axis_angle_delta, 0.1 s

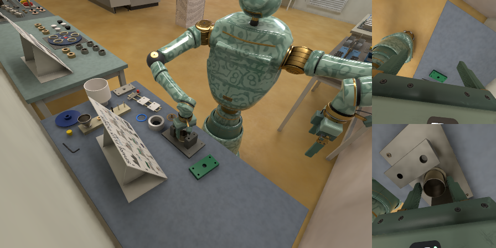R 456 -105 48, 0 0 -100, 84 -54 0, 56. L 435 389 329, 0 1 -100, 100 0 0, 110. Base. Camera 1009 191 792, -61 -32 -73, -53 85 7

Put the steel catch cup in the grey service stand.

right position: 0.1 0.0 0.1; rotation: -0.24 0.93 -0.28 0.1; gripper: 5.7
left position: 0.0 0.0 0.0; rotation: 0.07 0.13 -0.99 0.2
